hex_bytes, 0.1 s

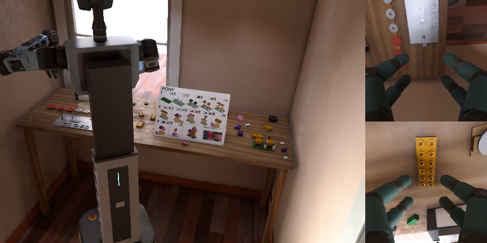R -412 1045 1948, 9 98 18, -91 0 42, 39, tips 19 -28 131, 19 27 131, -19 28 131, -19 -28 131. L -695 780 1821, 0 100 0, -26 0 -97, 47, tips 19 31 131, 19 -32 131, -19 -31 131, -19 31 131. Base. Camera 1904, 2 50 86, 100 -5 0

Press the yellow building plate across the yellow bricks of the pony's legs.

8157FD867800800800A498007EA7FE80083380680082D7FF8007DF7FF80080080080080080093A800800800800800800800800800800800800800800800
